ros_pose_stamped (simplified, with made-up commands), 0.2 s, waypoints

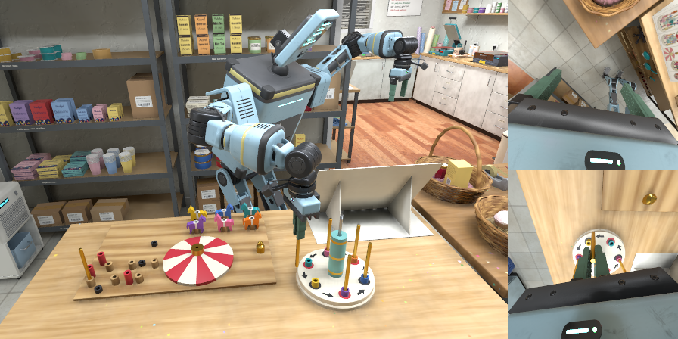R 560 -471 206, -1 0 -100, -89 45 1, 9. L 422 418 380, 0 0 -100, 0 -100 0, 110. Base. Camera 966 -1044 727, -63 64 -44, 72 69 -2
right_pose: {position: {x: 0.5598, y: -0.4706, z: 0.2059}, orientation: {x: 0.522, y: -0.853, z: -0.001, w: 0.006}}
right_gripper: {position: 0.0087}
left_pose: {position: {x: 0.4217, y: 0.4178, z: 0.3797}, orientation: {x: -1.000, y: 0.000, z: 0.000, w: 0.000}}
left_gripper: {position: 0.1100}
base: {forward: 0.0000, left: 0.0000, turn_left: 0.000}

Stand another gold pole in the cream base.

right_pose: {position: {x: 0.5942, y: -0.4466, z: 0.1899}, orientation: {x: 0.523, y: -0.852, z: 0.001, w: 0.004}}
right_gripper: {position: 0.0000}
left_pose: {position: {x: 0.4216, y: 0.4178, z: 0.3797}, orientation: {x: -1.000, y: 0.000, z: 0.000, w: 0.000}}
base: {forward: -0.0002, left: 0.0000, turn_left: 0.000}
